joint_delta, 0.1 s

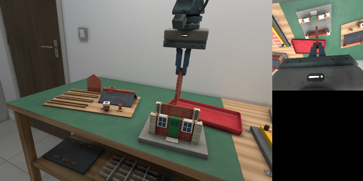R joints 11 43 21 67 -10 63 -28, 718 21 218, 15 10 -98, -57 82 0, 7. Torso joints 530. Camera 361 -291 305, 50 80 -33, 85 -52 5

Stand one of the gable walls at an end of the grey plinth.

R529541507432498536427501
